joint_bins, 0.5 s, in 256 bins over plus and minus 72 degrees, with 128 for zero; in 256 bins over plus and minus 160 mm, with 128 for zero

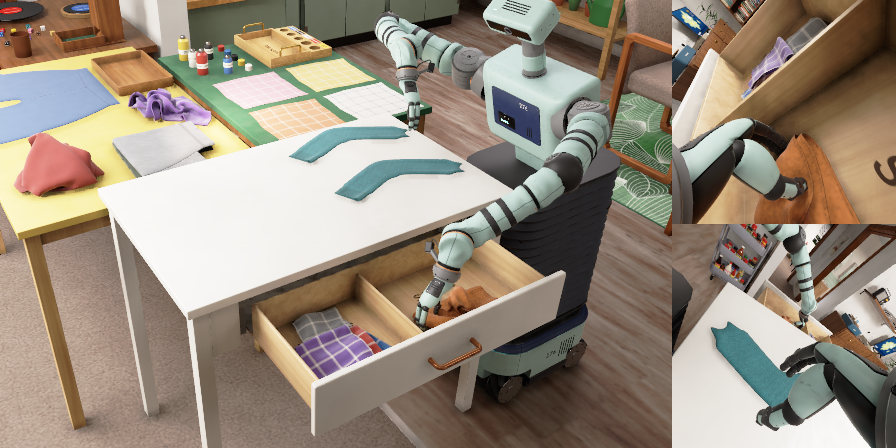R joints 83 95 -44 140 124 -66 28, 390 -162 959, 0 0 -100, 48 88 0, 56, tips 13 5 105, 18 73 105, 3 74 105. L joints 99 55 -112 60 104 -46 63, 697 333 722, -18 -6 -98, -94 -30 19, 40, tips 13 -13 104, 18 -65 105, 3 -66 105. Torso joints 132. Base. Camera 1619 1310 1853, -46 -70 -55, -84 54 2

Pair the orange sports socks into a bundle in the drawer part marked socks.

128 128 128 128 128 128 128 179 128 128 128 128 128 128 128 128 128 128 128 128 128 128 128 128 88 128 123 128 128 133 128 128 134 128 128 128 128 128
